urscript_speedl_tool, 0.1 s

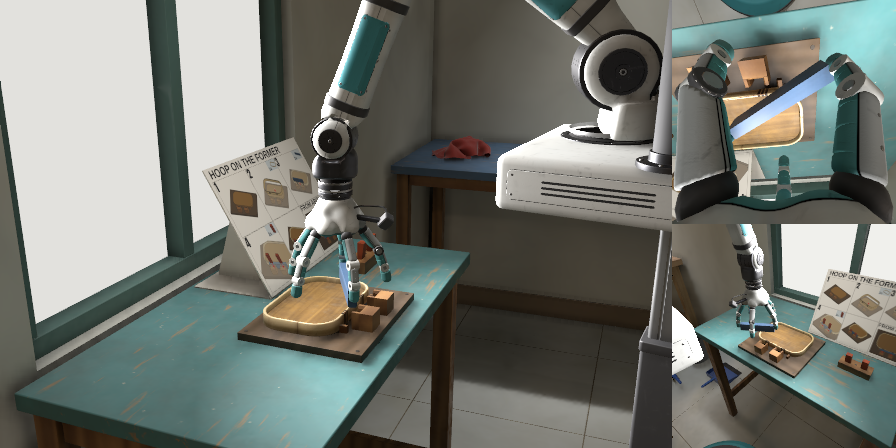R -6 459 1197, 0 100 0, -99 -1 -11, 158, tips 0 -90 146, 75 -22 150, 53 73 146, -53 73 146, -76 -22 150. Camera 582, 0 29 96, 100 1 0

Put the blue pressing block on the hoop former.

speedl(in_tool([-0.224, -0.032, 0.048, -0.03, -0.01, 1.41]), a=5)
rq_move(0)
set_thumb([0.000, 0.000, 0.000])
set_index([0.000, 0.000, 0.000])
set_middle([0.000, 0.000, 0.000])
set_ring([0.000, 0.000, 0.000])
set_little([0.000, 0.000, 0.000])
